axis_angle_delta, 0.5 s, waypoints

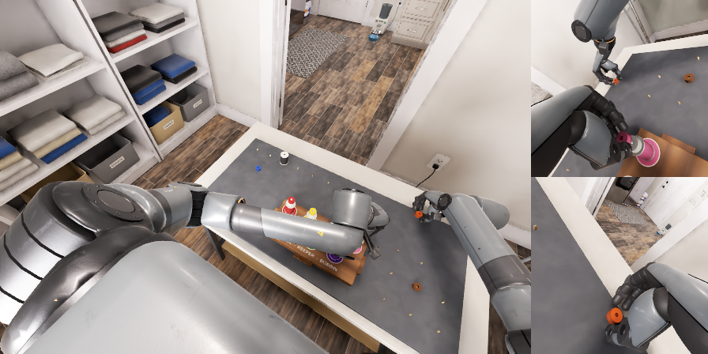R 718 -196 31, -1 0 -100, 89 46 -1, 30, tips 17 24 123, 26 69 124, 6 72 125, -13 40 66. L 480 -44 128, 0 0 -100, -86 51 0, 13, tips 17 -31 123, 25 -62 124, 6 -60 124, -14 -43 56. Camera 113 42 724, 50 34 -80, 55 -83 0

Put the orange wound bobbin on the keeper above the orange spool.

right position: 0.0 0.0 -0.3; rotation: 0.00 0.00 1.00 3.5; gripper: 2.1; thumb: 0.1 0.8 -0.1; index: 0.0 -0.3 -0.1; middle: 0.0 -0.5 -0.2; ring: 0.0 0.1 -0.2
left position: -0.2 0.0 -0.5; rotation: 0.21 0.78 -0.59 0.1; gripper: 0.0; thumb: 0.1 -0.8 -0.2; index: 0.0 0.4 -0.1; middle: 0.0 0.4 -0.2; ring: 0.0 0.1 0.1
